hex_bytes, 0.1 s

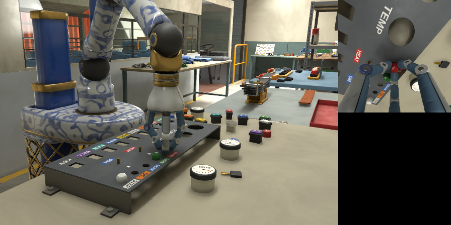R -6 255 685, 0 100 -1, 88 0 -47, 16, tips 0 -16 146, 14 8 146, -14 8 146. Base. Camera 322, 0 24 97, 100 -1 0

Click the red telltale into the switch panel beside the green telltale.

800800813800800800FED8008008008008008007FB7F1807800800800
